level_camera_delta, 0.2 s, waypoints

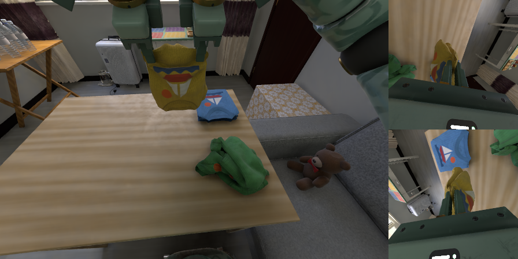R 14 117 351, -5 88 47, 9 48 -88, 8. L -107 117 342, -5 87 49, -9 -49 87, 8. Base. Head -6 49. Camera 410, 0 75 66, 100 0 0

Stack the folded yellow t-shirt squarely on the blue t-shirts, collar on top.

R499500499500500499498 L500499500500501500498 B502482500
